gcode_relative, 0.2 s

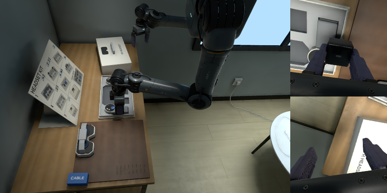R 300 -290 196, 0 0 -100, 77 64 0, 94. L 363 185 86, 0 0 -100, -18 98 0, 47. Base. Camera 247 823 882, -1 -68 -73, -99 -7 8

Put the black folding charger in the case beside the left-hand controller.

T2 G91 G1 X-7.3 Y-54.3 Z-1.0 A0.0 B0.0 C0.0 S37.3
